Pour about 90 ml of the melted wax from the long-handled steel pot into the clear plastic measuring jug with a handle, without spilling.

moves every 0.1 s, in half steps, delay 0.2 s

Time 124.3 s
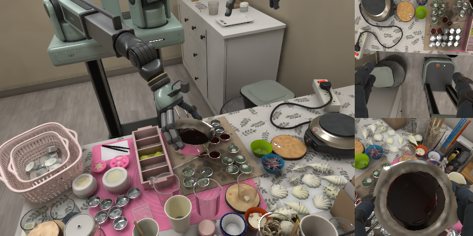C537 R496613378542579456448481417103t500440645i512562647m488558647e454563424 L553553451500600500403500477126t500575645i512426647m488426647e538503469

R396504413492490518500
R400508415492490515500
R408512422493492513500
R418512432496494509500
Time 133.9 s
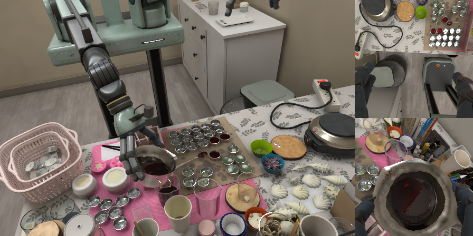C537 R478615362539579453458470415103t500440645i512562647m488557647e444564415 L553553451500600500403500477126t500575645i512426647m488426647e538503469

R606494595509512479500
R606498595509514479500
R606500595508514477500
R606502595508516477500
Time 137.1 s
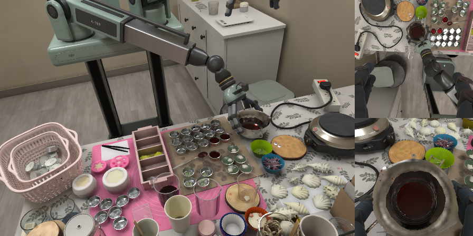C537 R555646429544569442422498437113t500435645i512567647m488563647e506597474 L554553451500600500403500477126t500575645i512426647m488426647e538503469

Rm500504499
hold
R498496501
R496490502
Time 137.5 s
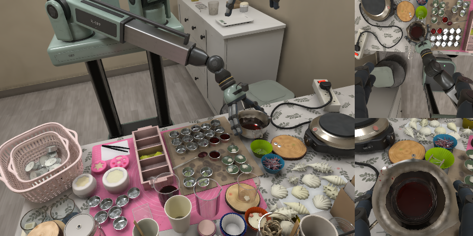C537 R555646429544569442422498437126t500425645i512574647m488574647e506597474 L554553451500600500403500477126t500575645i512426647m488426647e538503469

R494482506
R489466513
R485450519
R479428525
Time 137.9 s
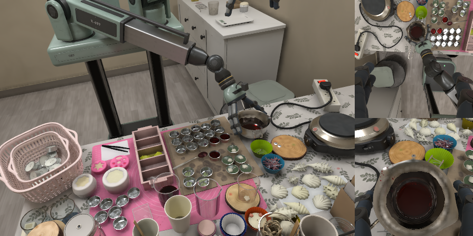C537 R554645429544569442422498437126t500425645i512574647m488574646e505595475 L554553451500600500403500477126t500575645i512426647m488426647e538503469

R477410528
R477398528
R477394526
R482402521
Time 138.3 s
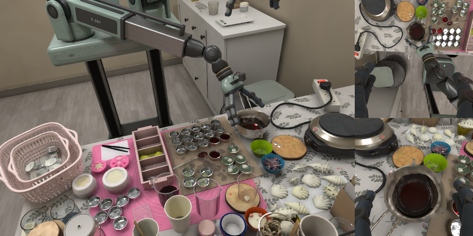C537 R552634433544569442422498437126t500425645i512574647m488574646e502584479 L554553452500600500403500477126t500575645i512426647m488426647e538503469

R486414516
R490436510
R492456506
R495472503
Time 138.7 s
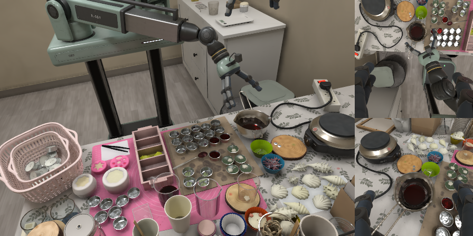C537 R549619436544569442422498437126t500425645i512574647m488574646e499572481 L554553452500600500403500477126t500575645i512426647m488426647e538503469

R496486502
hold
hold
hold
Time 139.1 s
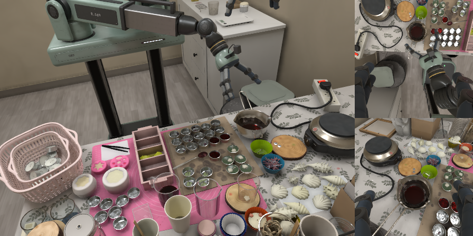C537 R548615437544569442422498437126t500425645i512574647m488574646e498570482 L554553452500600500403500477126t500575645i512426647m488426647e538503469

hold
hold
hold
hold
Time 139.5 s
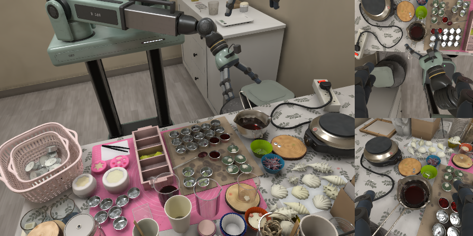C537 R548615437544569442422498437126t500425645i512574647m488574646e498570482 L554553452500600500403500477126t500575645i512426647m488426647e538503469

hold
hold
hold
hold
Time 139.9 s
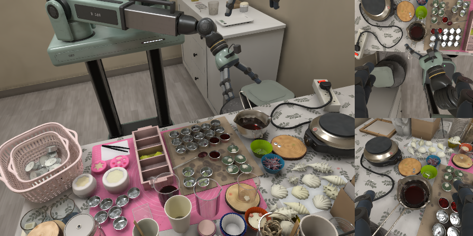C537 R548615437544569442422498437126t500425645i512574647m488574646e498570482 L554553452500600500403500477126t500575645i512426647m488426647e538503469

hold
hold
hold
hold
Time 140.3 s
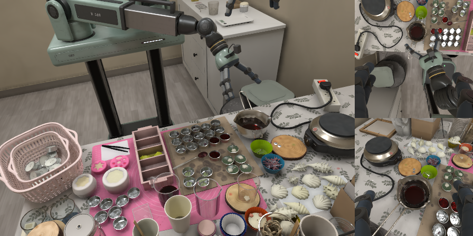C537 R548615437544569442422498437126t500425645i512574647m488574646e498570482 L554553452500600500403500477126t500575645i512426647m488426647e538503469

hold
hold
hold
hold
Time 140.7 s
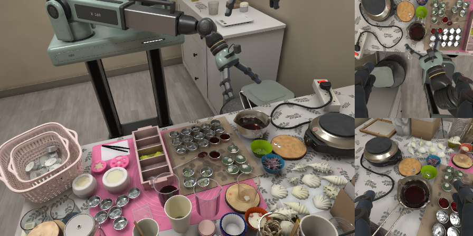C537 R548615437544569442422498437126t500425645i512574647m488574646e498570482 L554553452500600500403500477126t500575645i512426647m488426647e538503469

done
